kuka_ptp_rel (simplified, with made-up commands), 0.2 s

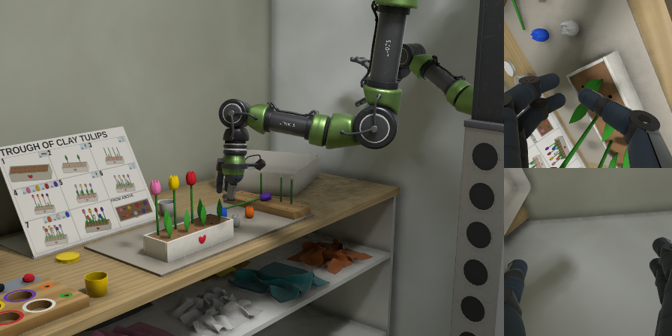R joints 4 -12 130 0 -75 0, 572 -253 373, 99 -7 -12, 12 0 99, 126, tips 0 -75 146, 12 74 147, -12 74 147. L joints 34 -2 101 -11 -99 -62, 441 421 128, 48 -17 -86, -75 42 -51, 16, tips 0 -1 140, 12 -37 146, -12 -31 147. Torso joints 776. Base. Camera -872 1472 611, 73 -64 -23, -66 -75 0

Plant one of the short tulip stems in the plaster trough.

R: PTP_REL {A1 -0.02, A2 0.06, A3 -0.07, A4 -0.02, A5 -0.01, A6 0.02}
L: PTP_REL {A1 1.13, A2 -1.31, A3 1.73, A4 5.83, A5 -4.43, A6 3.09}
L: GRIP(15.8)
